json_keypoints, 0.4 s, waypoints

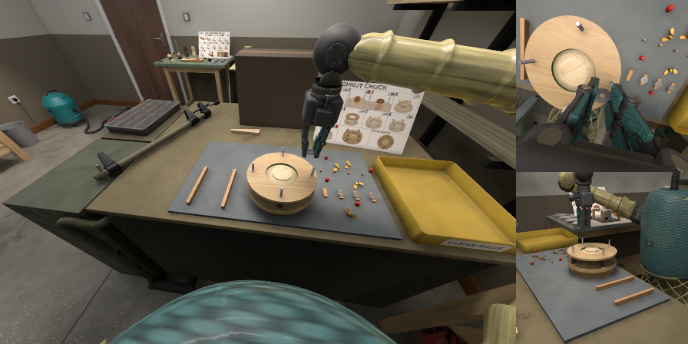R 560 -86 225, 0 1 -100, 0 -100 -1, 21. Camera 132 10 517, 72 10 -69, 13 -99 0
{"arm": {"points": [559.3, -87.0, 345.2, 560.0, -65.8, 225.3, 559.8, -106.9, 225.1]}}

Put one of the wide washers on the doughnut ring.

{"arm": {"points": [540.3, 22.6, 345.9, 541.3, 42.4, 226.1, 540.8, 5.2, 225.7]}}
